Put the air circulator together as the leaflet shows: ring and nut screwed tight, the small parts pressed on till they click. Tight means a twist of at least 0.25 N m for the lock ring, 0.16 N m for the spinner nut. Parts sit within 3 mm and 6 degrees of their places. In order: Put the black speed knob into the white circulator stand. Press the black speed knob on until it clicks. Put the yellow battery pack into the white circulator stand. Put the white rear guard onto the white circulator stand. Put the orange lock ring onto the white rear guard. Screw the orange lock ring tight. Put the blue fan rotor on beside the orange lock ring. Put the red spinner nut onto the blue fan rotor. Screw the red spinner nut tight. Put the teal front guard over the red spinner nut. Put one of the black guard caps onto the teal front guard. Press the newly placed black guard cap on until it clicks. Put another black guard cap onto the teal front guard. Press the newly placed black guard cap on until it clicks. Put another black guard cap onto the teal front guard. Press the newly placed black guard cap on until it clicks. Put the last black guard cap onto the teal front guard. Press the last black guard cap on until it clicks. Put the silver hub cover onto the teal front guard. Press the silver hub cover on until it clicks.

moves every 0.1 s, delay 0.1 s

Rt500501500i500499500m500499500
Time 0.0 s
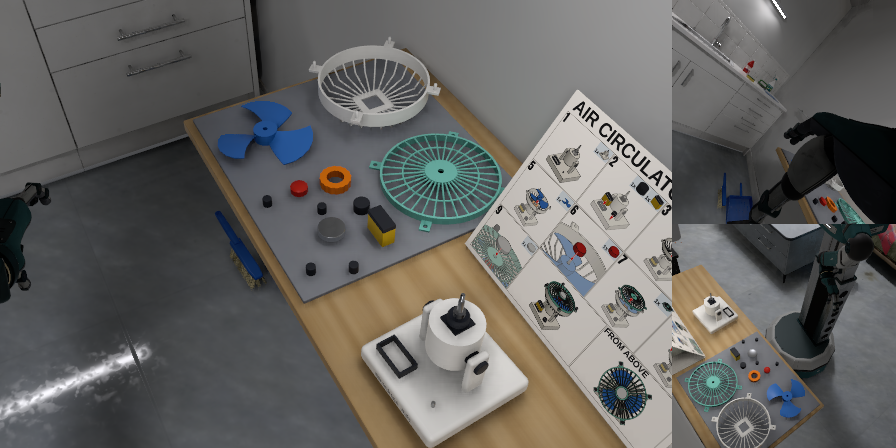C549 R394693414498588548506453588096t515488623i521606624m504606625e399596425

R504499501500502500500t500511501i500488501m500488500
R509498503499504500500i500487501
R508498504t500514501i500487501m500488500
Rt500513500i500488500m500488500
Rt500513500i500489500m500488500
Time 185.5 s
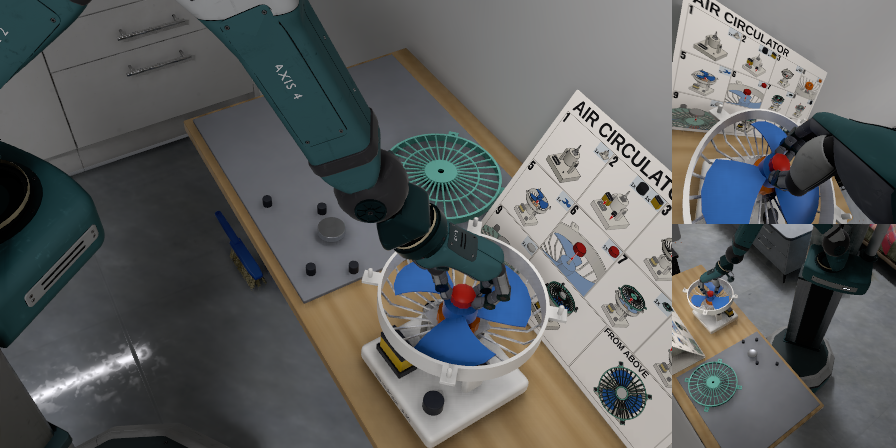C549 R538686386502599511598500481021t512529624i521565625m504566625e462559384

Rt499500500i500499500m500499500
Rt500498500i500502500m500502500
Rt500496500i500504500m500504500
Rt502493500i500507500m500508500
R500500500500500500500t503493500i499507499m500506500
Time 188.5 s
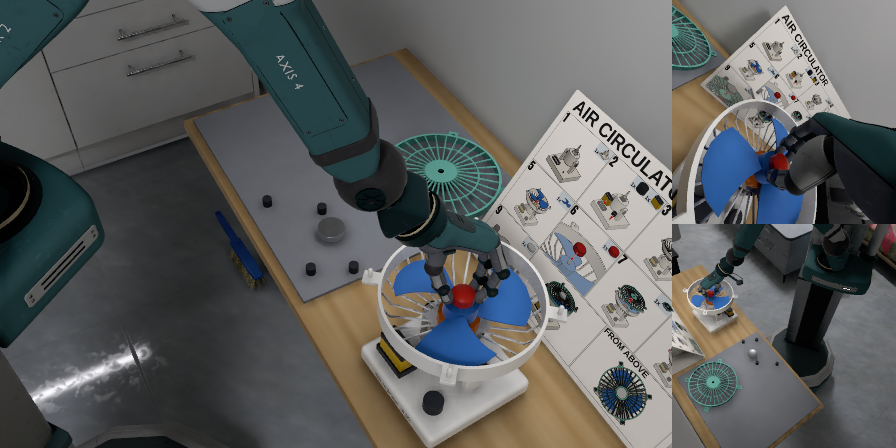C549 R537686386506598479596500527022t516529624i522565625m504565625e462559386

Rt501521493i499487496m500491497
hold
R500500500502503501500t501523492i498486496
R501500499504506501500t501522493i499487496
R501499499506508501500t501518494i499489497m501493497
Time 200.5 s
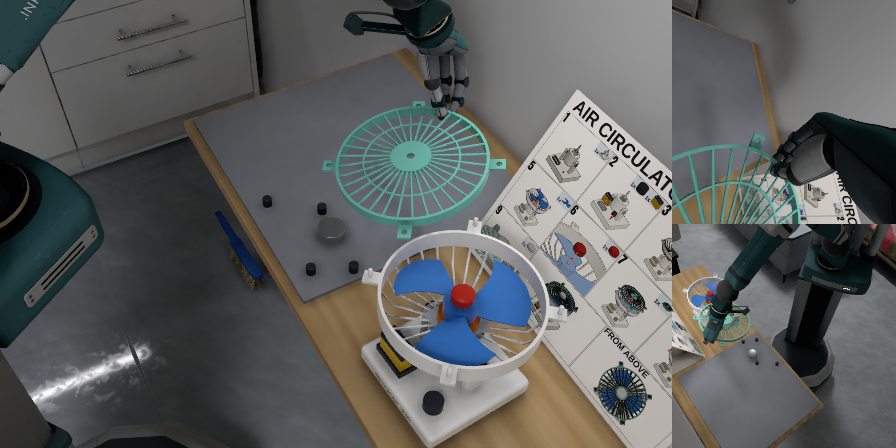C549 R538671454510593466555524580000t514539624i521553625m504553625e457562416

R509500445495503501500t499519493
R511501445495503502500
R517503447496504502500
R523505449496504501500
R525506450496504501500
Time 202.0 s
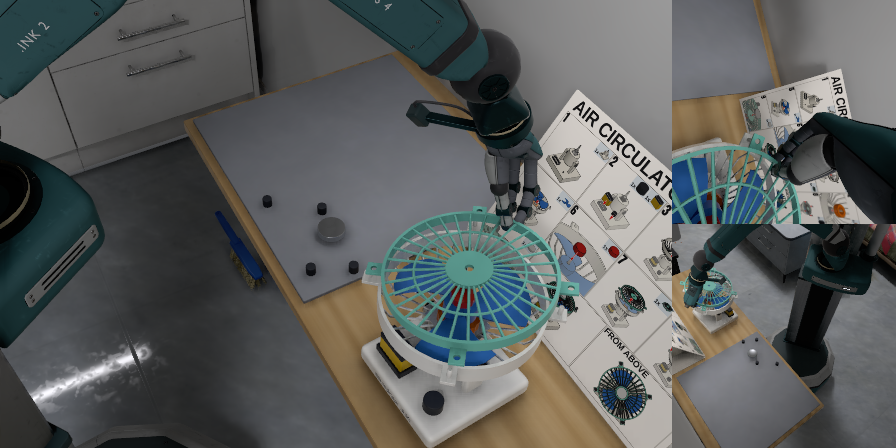C549 R553675407502589455562534570000t513539625i521552625m504553625e467565397

hold
hold
hold
R500500500500500501500
hold
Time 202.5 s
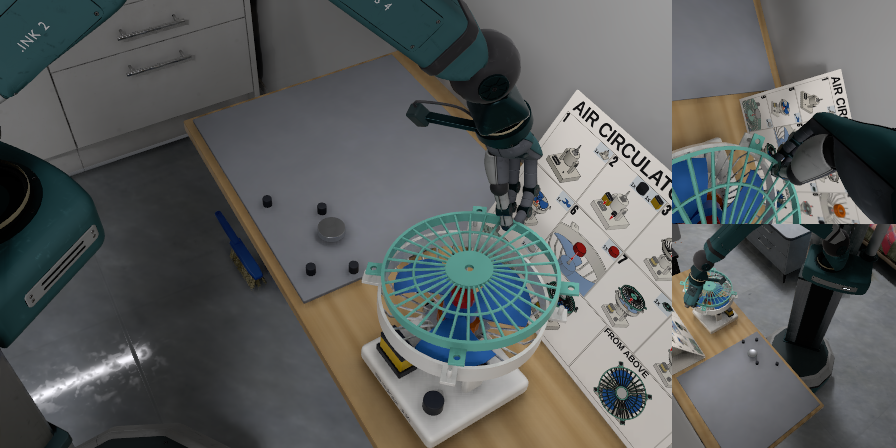C549 R553675407502589455562534570000t513539625i521552625m504553625e467565397

hold
hold
hold
hold
R499499498
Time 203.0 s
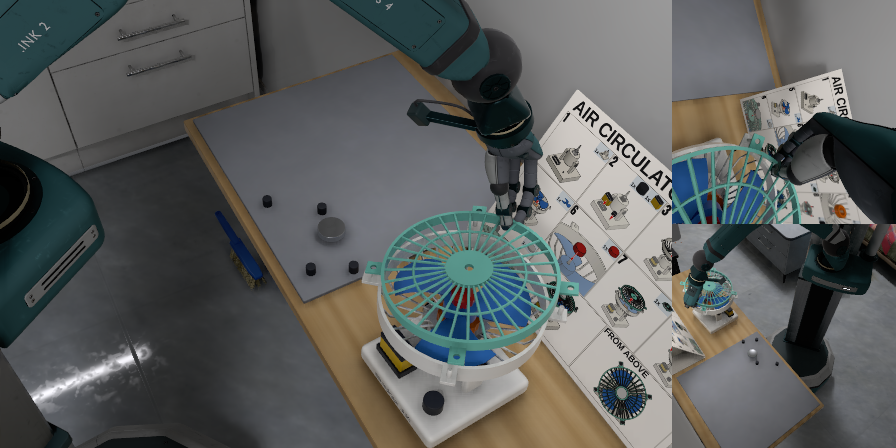C549 R553675407502589455562535570000t513539625i521552625m504553625e467565397

hold
hold
hold
R501503500500501501500
R501505500500502503500
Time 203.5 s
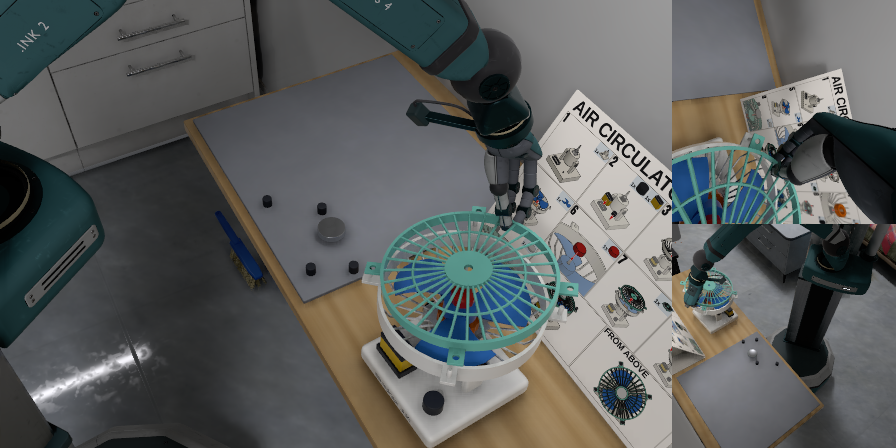C549 R553675407502589455562535570000t513539625i521552625m504553625e467565397

R501505499500502504500
R501504499500502503500
hold
R500501500
hold
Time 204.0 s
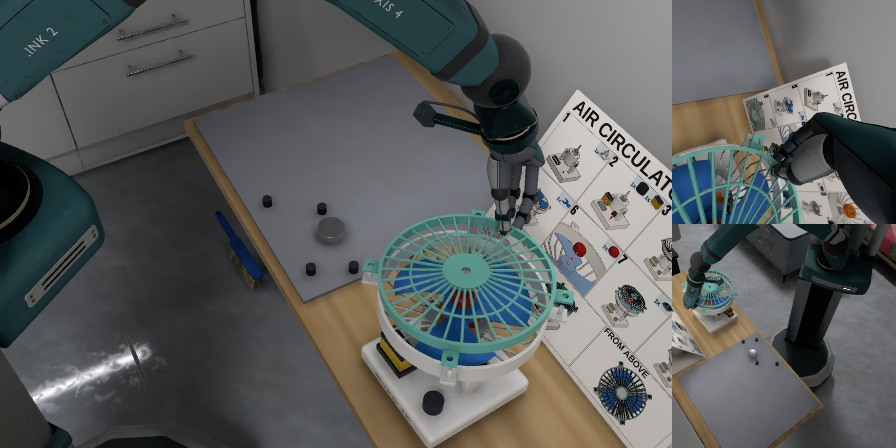C549 R553677407496589455562537569000t513539625i521552625m504553625e469568397

hold
hold
hold
hold
R499499499499499500500
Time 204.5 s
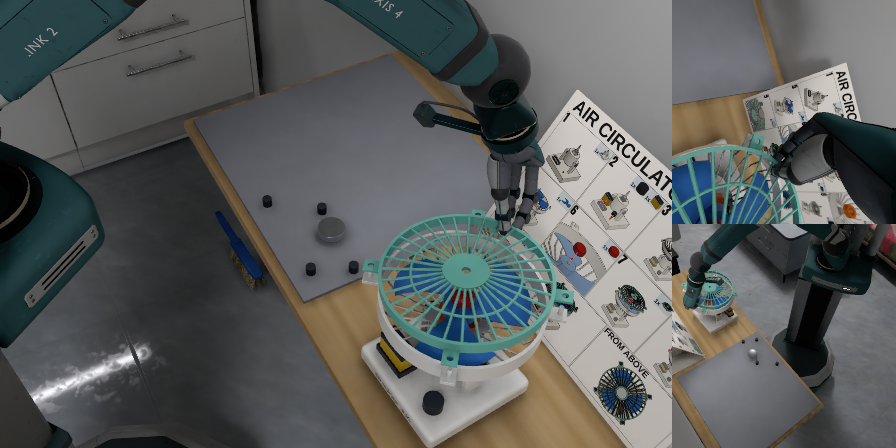C549 R553677407496589455562537569000t513539625i521552625m504553625e469568397

R499499500499498500500
R499499500
Rt499520492i500493497m500495498
hold
hold
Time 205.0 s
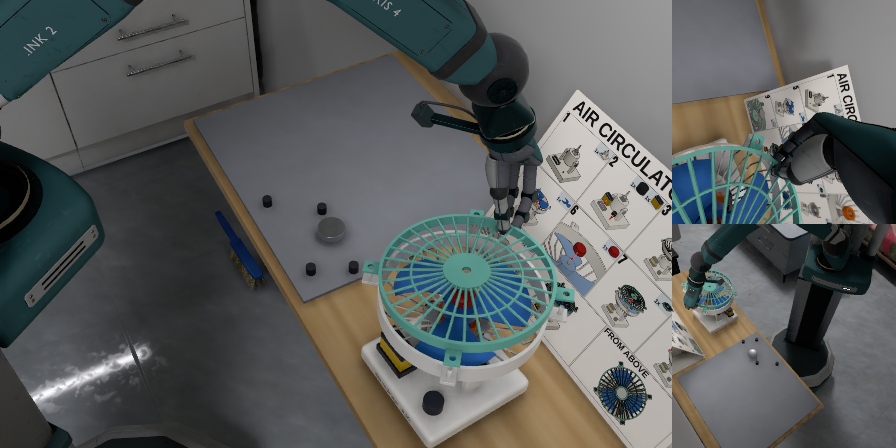C549 R553677407497589454561538570000t513539625i521552625m504553625e469567397

hold
hold
hold
R500500499500501500500
R500501499501502499500
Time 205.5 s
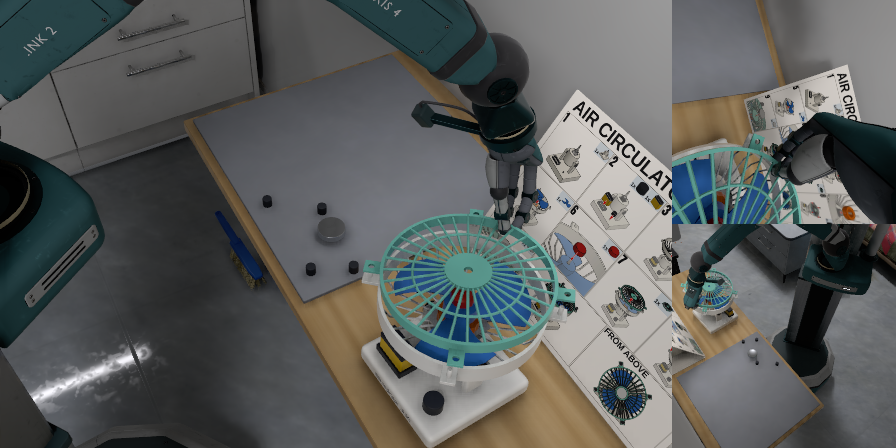C549 R553677407497589454561538569000t513539625i521552625m504553625e469567397

R500501499501502499500
hold
hold
hold
hold
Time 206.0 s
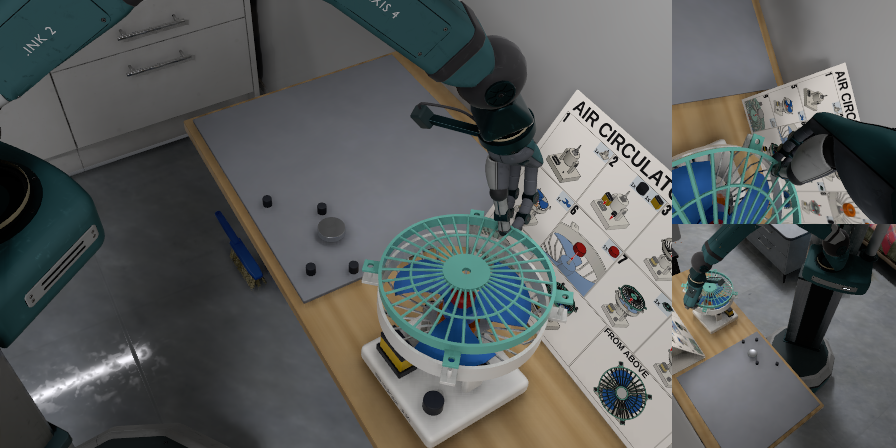C549 R553678407497589455563536568000t513539625i521553625m504553625e469567397

hold
hold
R499500500
hold
hold
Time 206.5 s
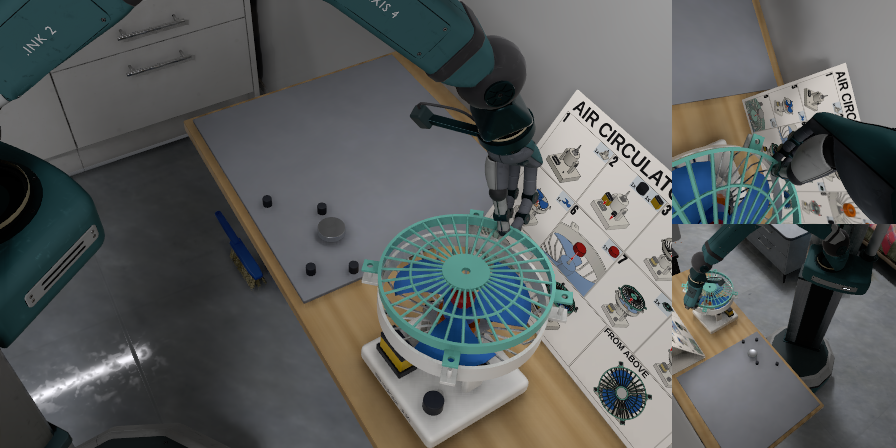C549 R553678407497589455563536568000t513539625i521553625m504553625e469567397

R500502499
R500504499
R500506499
R500506500
R500505500
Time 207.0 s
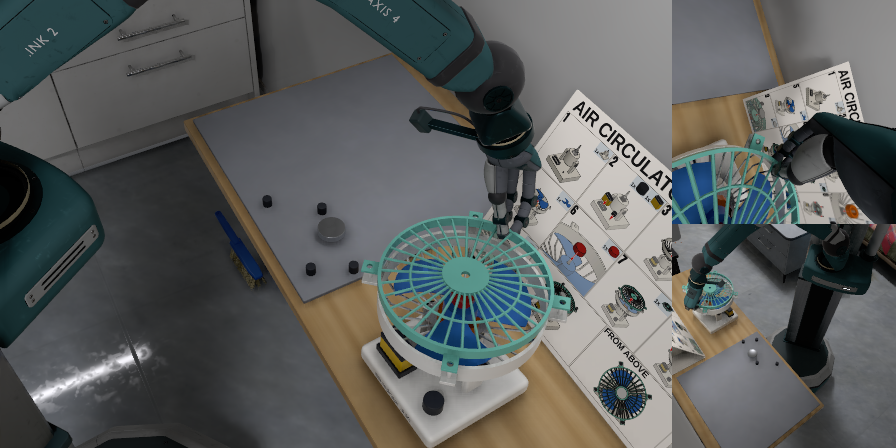C549 R553679407497589455563536568000t513539625i521552625m504553625e469568397

R500505500i499494498m501493497
hold
R500501499500500499500
hold
hold
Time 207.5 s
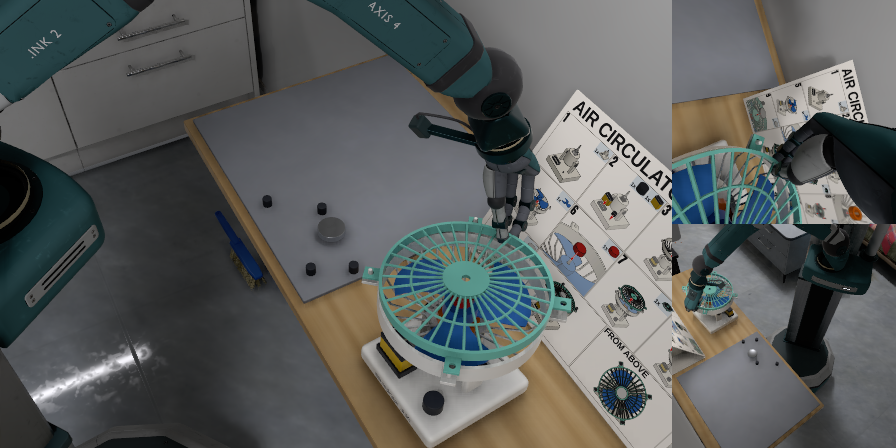C549 R553681407497590456564536568000t513539624i521553625m504554626e470569397

hold
hold
hold
R500500499t500516494i500494498m500494497
R500502499t500513495i500496498m500495497
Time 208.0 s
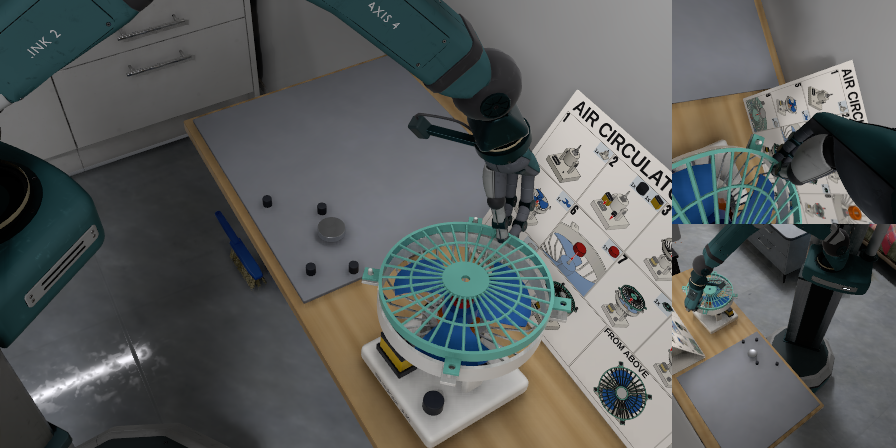C549 R553681407498590456564536568000t513539624i521553625m504554626e470569397

R500503499t501511496i500496499m500495498
R500503500t501509497i500497499m500496498
Rt501509497i500498499
Rt501508498i500498500
Ri500499500m501497499
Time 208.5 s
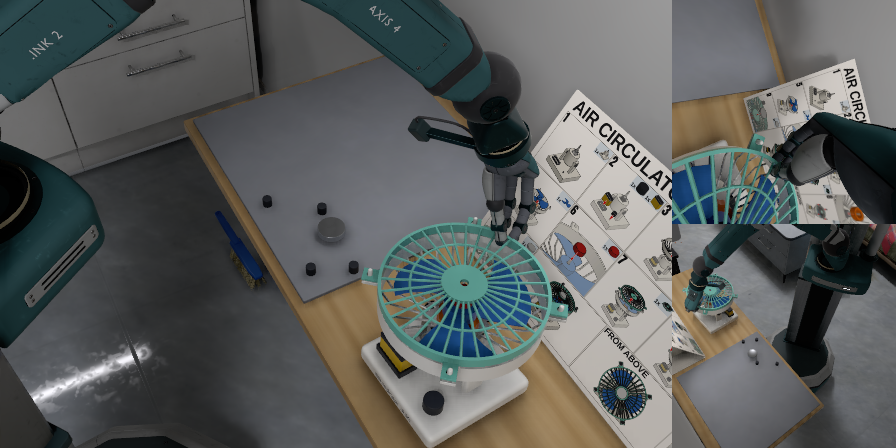C549 R553682407498590456564536568000t513538625i521553625m504554625e470569397

Rt501507498
hold
hold
hold
hold
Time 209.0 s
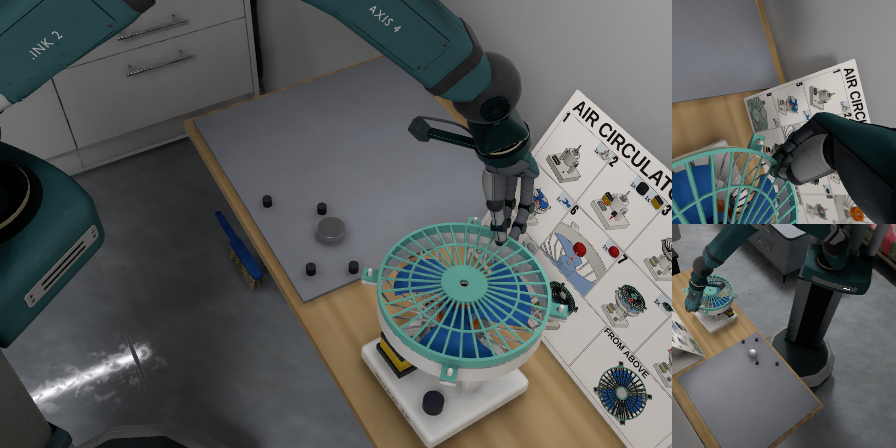C549 R553682407498590456564536568001t514538625i521553626m504554626e470569397

hold
hold
Rt500503499i500499500m500498499
R501499501t500501500i500499500m500499500
Rt500498500i500502500m500502500
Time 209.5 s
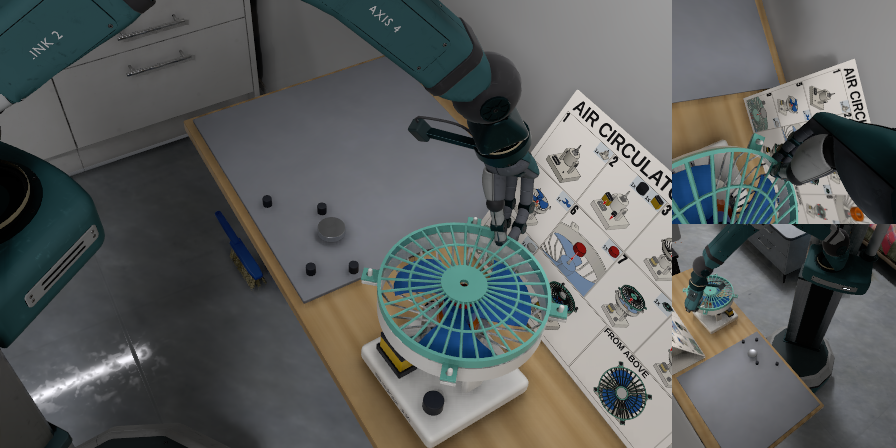C549 R553682407498590456564536568001t514538625i521554626m504554626e470570397

Rt500496500i500505500m500505500
Rt500495499i500508500m500507500
Rt501496499i500506500
Rt502497499i500503500
hold
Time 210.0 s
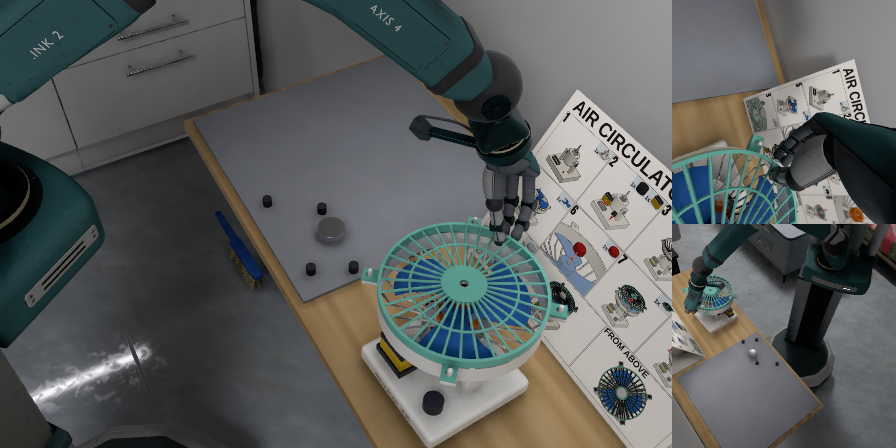C549 R553682407498590456563536569013t514533624i521560626m504560626e470570398

hold
hold
R500492500t501493500i500507500m500506500
R498484500t501490500i500508500m500508500
R492478503501502499500t500493500
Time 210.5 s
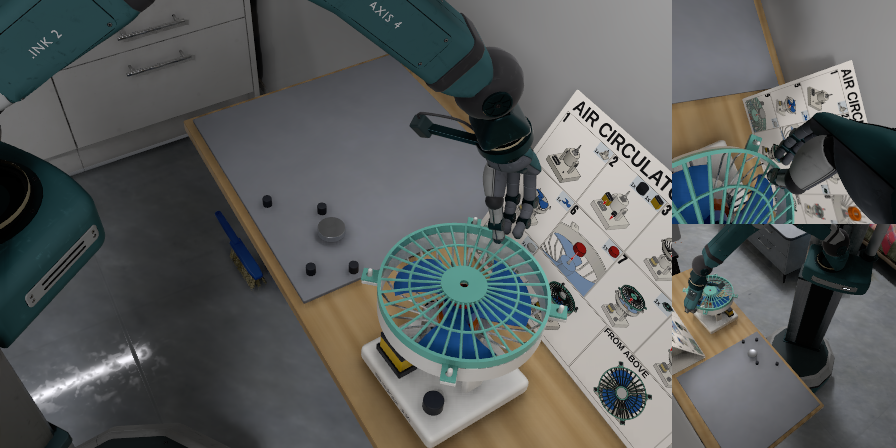C549 R553680407498590456563536569020t515529624i521563626m504564626e470569398

R484477506503505499500t500498501
R476483509505508499500
R471493510506510498500
R469500511506511498500t500501500
R469504512507510498500
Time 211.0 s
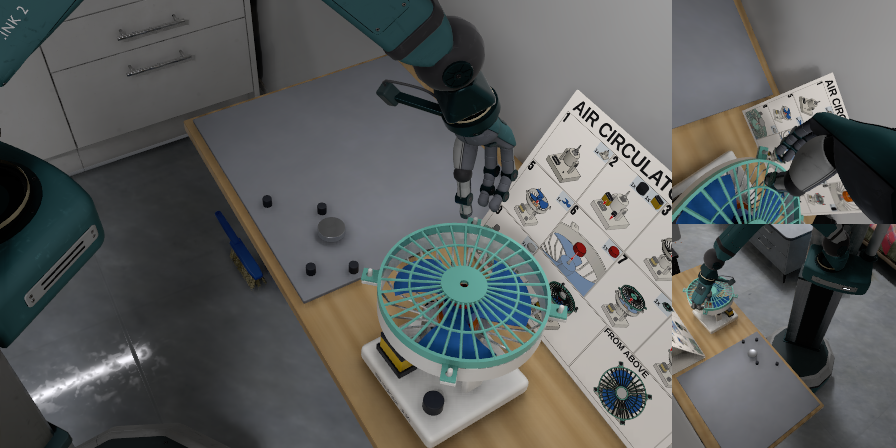C549 R544672411496592461571530563029t516524625i521568626m504569626e461559398

R470510512507510498500
R469516512507510499500
R470524512507509499500
R470533511507508498500
R471540511507508499500
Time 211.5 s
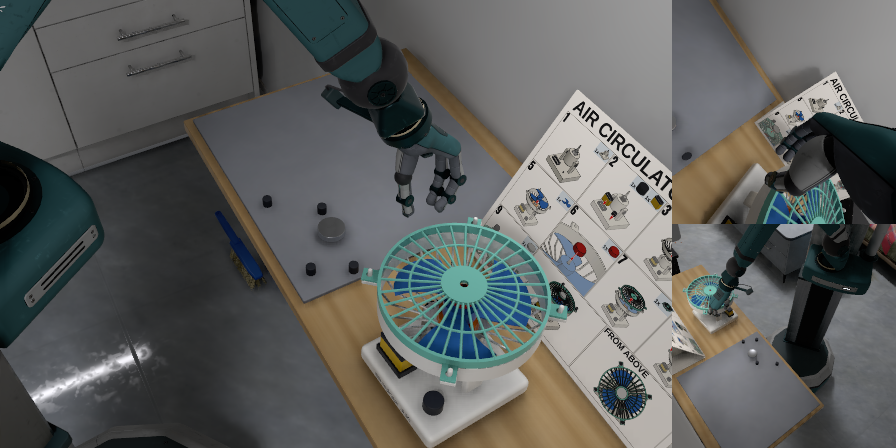C549 R527679417493596474583520552028t516525625i521568626m504569626e455554400

R472544511507508499500
R472546511507508499500
R472546511507507499500
R472546510507507499500
R473544510507506499500
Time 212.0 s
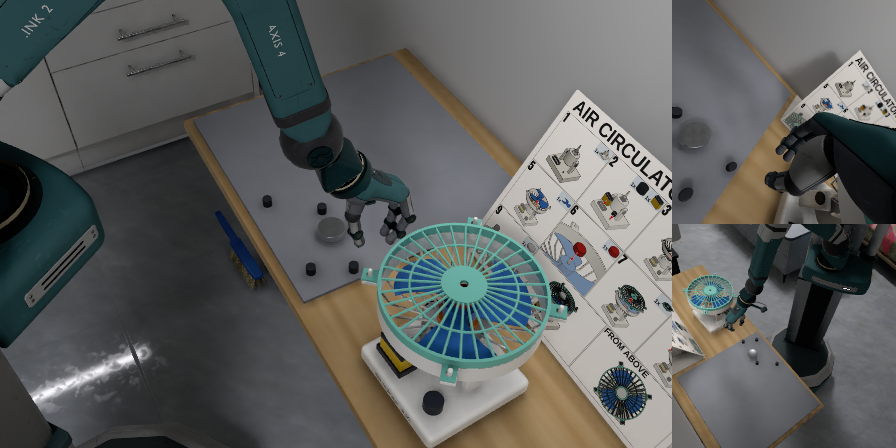C549 R511705424493599489591511540028t516525625i521568626m504569626e464564406

R478535508506505499500
R486524506504503499500
R492512503502502500500
hold
R499500500500500500500
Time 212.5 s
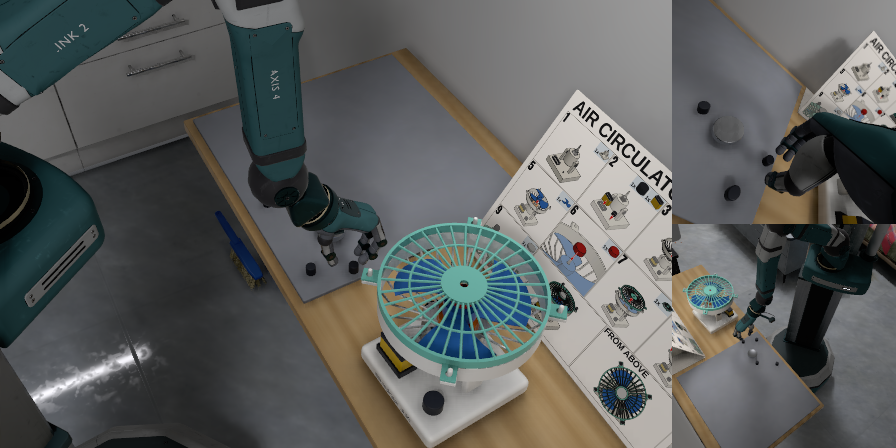C549 R503719427493600497594507534028t516525625i521568626m504569626e471577412

hold
hold
hold
hold
hold
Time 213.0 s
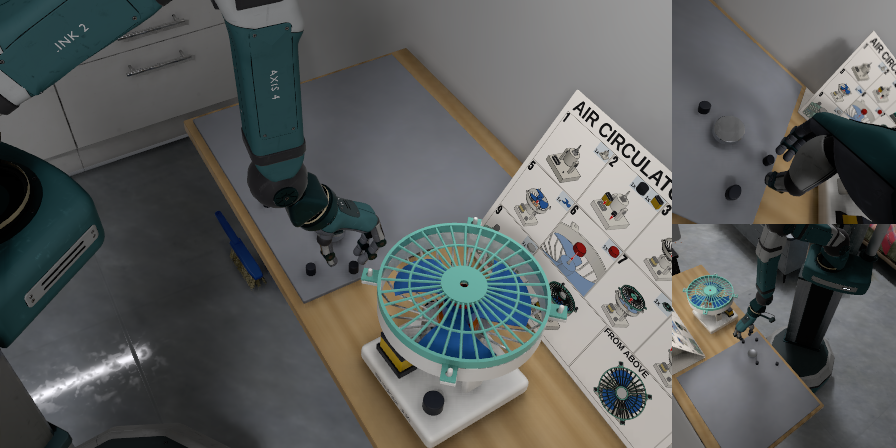C549 R503719427493600497594507535028t516525625i521568626m504569626e471577412

R504505504
R508509508
R508512508500500500500
R504513504
R502513502
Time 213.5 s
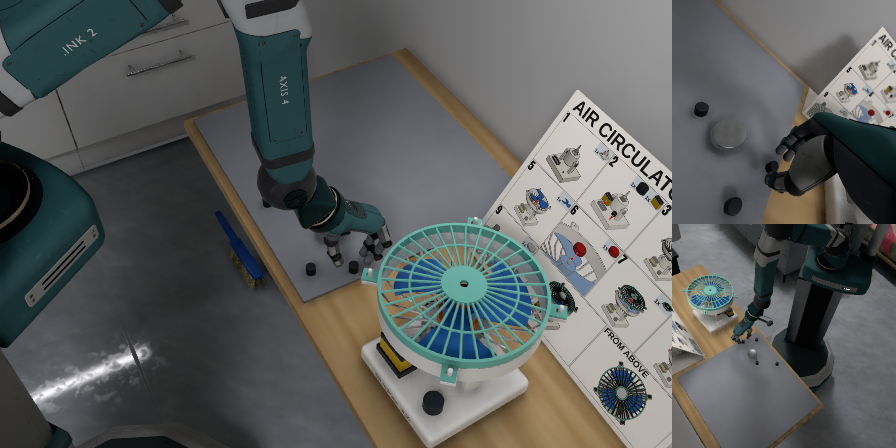C549 R505723430493600497593507535028t516525625i521568626m504569626e473580413

R500511501
R500506500
R499502500500500500500
R500500500
hold
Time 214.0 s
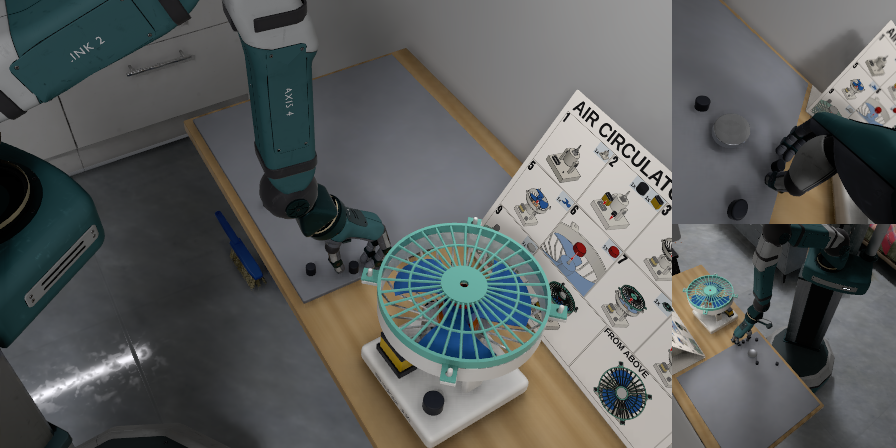C549 R505726430493600498593507535028t516525625i521568626m504569626e475584414

Rt499506500i500494500m500494500
hold
Rt500506500i500494500m500494500
Rt500505500i500494500m500494500
Rt500505500i500494500m500494500
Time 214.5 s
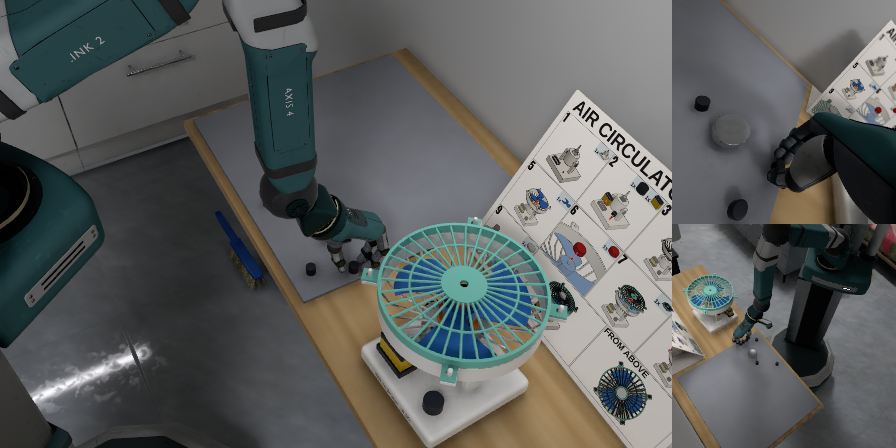C549 R505727430493600498593507535018t515530625i521563626m504563626e475584414

Rt500505500i500494500m500494500
Ri500493499m500493499
Rt500503499i500498499m500498499
Rt500507497i499497498m500497498
Rt501512496i499496498m500497498
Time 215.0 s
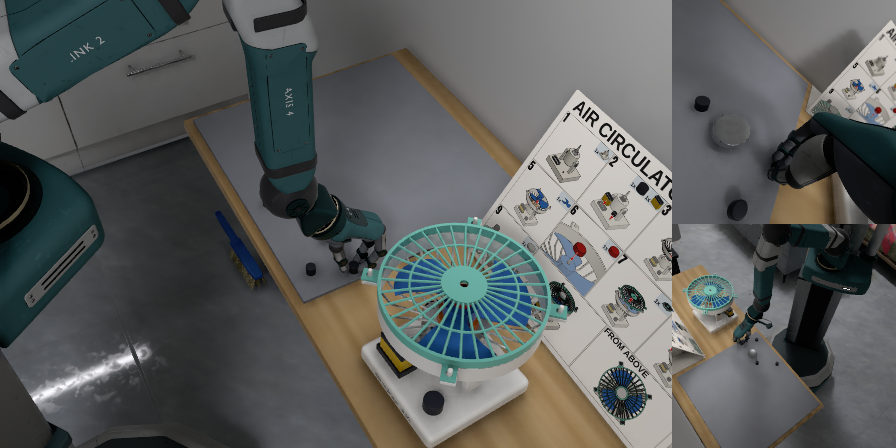C549 R505726430493600498593507535009t515533625i522556626m504557626e475584414

Rt501513496i499494498m500496498
Rm500495498
Rt500507498i500496499m500496498
hold
hold
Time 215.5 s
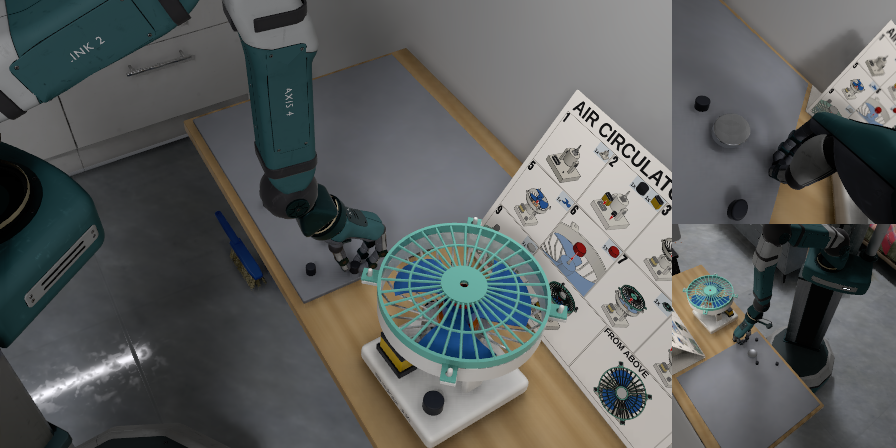C549 R505727430493600498593507535007t516535624i521556625m504558626e475584414

R500490500
R501479499
R505466495500501500500
R510456491500503500500
R514451488500504500500
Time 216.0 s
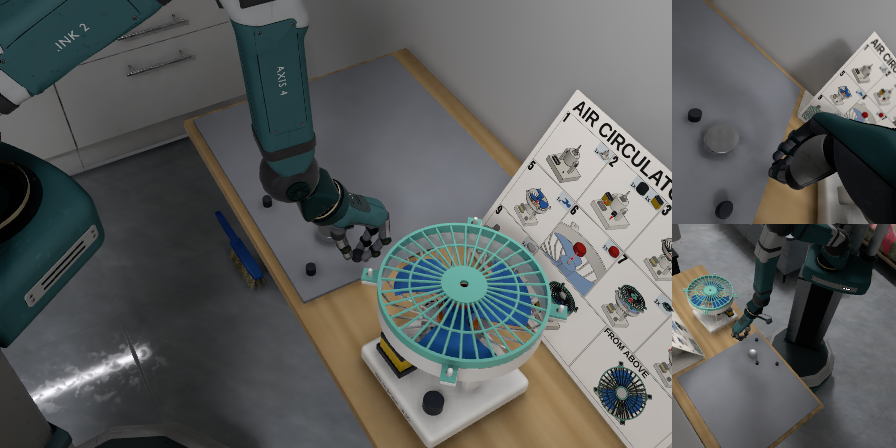C549 R507716429493600498594507534007t516535624i521556625m503558626e471577412

R516450486500504500500t499509497i499495498m501495498
R518450485500505500500t499510497i499494498
R518450485500505500500
R519451483500505501500m500494497
R521452482499505501500t500510497
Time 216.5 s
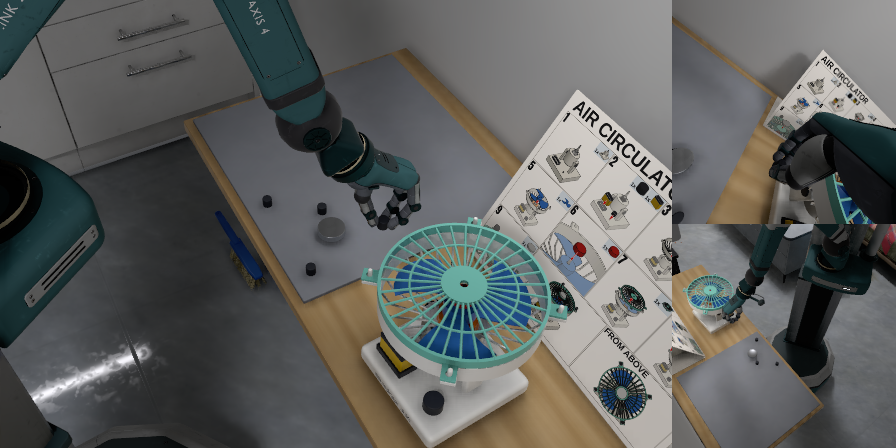C549 R516689421494600499596506526006t515535624i521555625m504558626e457557402

R527459477500506500500t500509498i500496499
R533468472500507500500t500510497i500496498
R538480468500508500500t500509497m501495498
R541489465500509500500t500507498i500497499m501496498
R542496463500508500500
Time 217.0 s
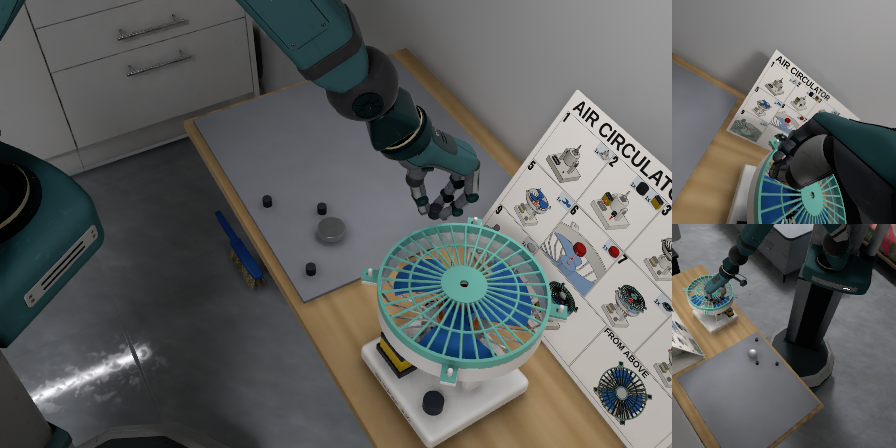C549 R532672408493600499599507513006t515535624i521555625m504558626e450550394

R543499462500508500500t500508497m501495498
R543501462500508500500t500510497i499496499
R542503463500507499500t500511497i499495498m500494498
R541507464499506499500
R538511466500505499500m500493497
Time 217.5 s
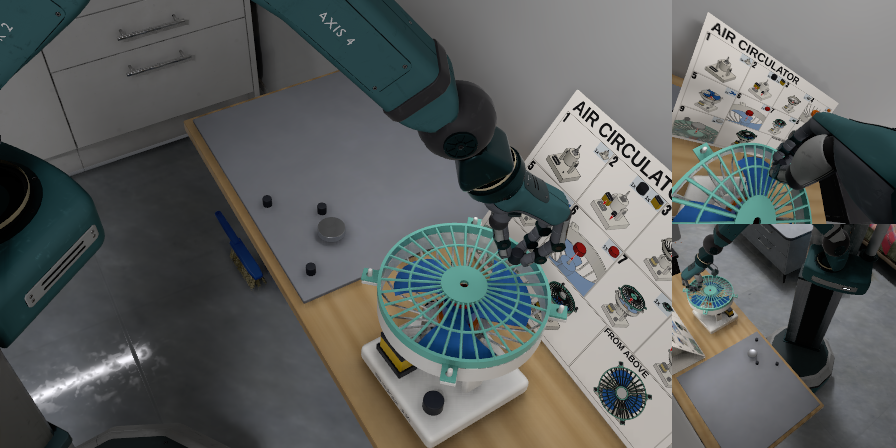C549 R555672389492600500600508498006t515536624i521555625m504559626e462559387

R530512472500504499500
R520510481500503499500
R510505490
Rt500508497i500497499m501494497
Rt500507498i500498500
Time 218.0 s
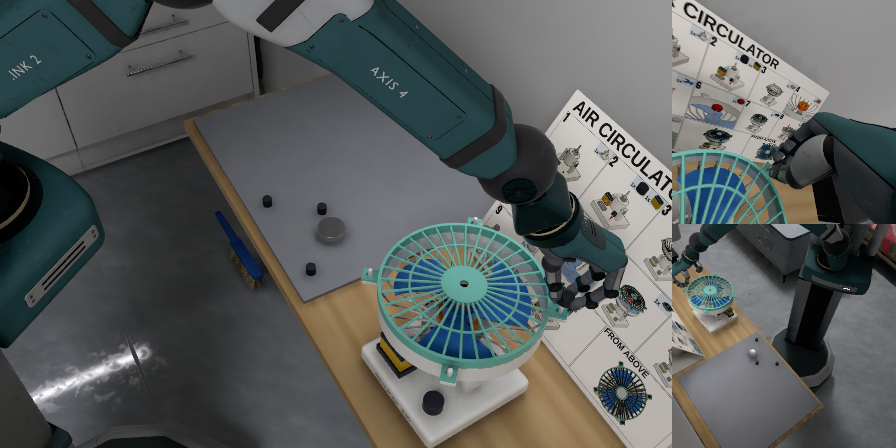C549 R566676378493600501599508493006t515535624i521555625m504558626e471569382

R500500500
Ri500498499m500495498
hold
hold
hold
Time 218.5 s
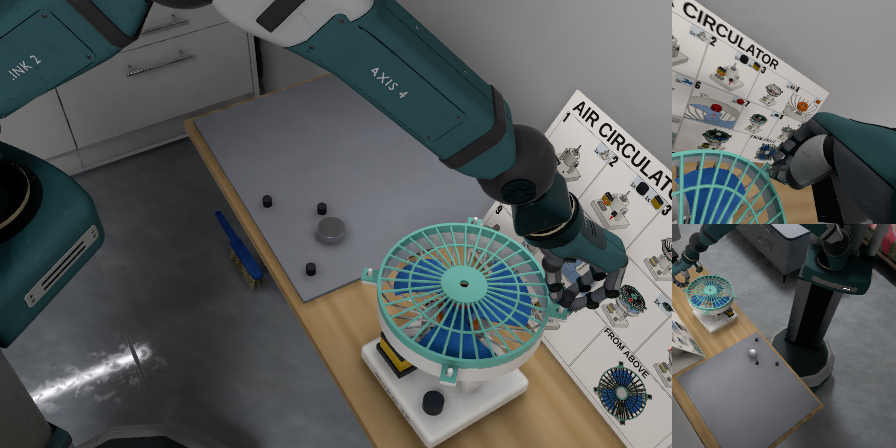C549 R566676378493600501599507493007t515535624i521555625m504558626e471569382

R499504501
R498508503
R498509503
R499507501
R500504500
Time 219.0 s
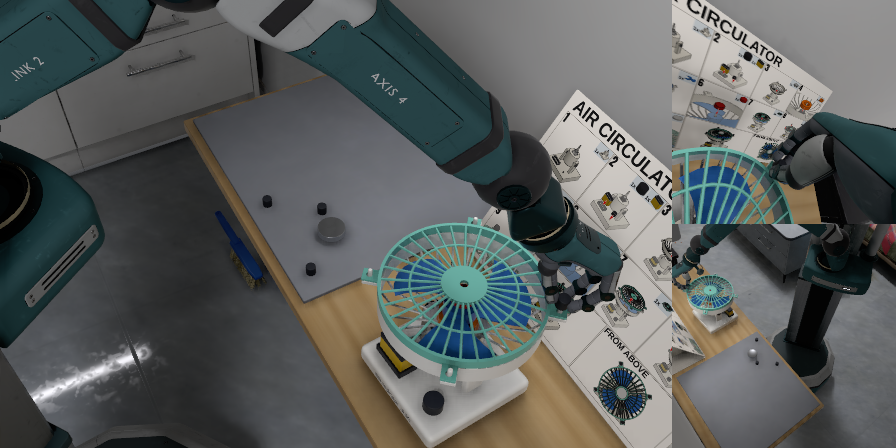C549 R566679379493600501599507493007t515535624i521555625m504558626e471570382

hold
Rt501508497i499497499m501494497
Rt501509497i499496499
Rt501507498i500497499m500495498
Rt500502500i500499500m500498500
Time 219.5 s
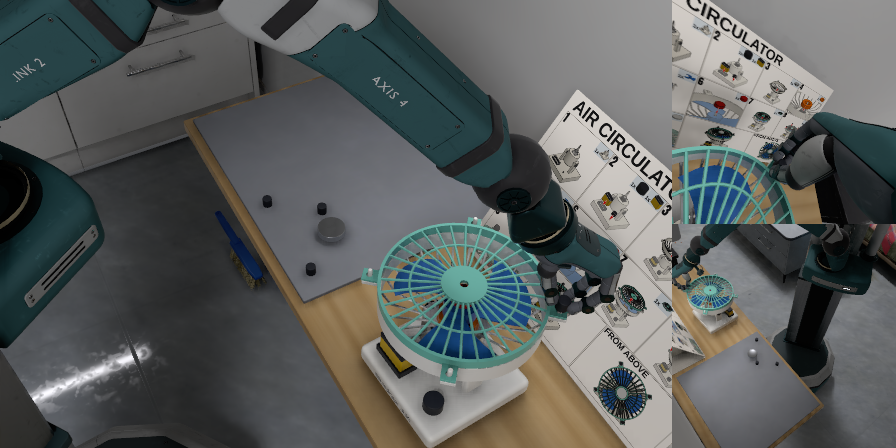C549 R566680379493600501599507493007t515535624i521556625m504559626e472571382

Rt500499500i500501500m500501500
Rt500496500i500504500m500503500
Rt500494500i500505500m500505500
Rt500493500i500508500m500506499
R500499500t500496500m500504499
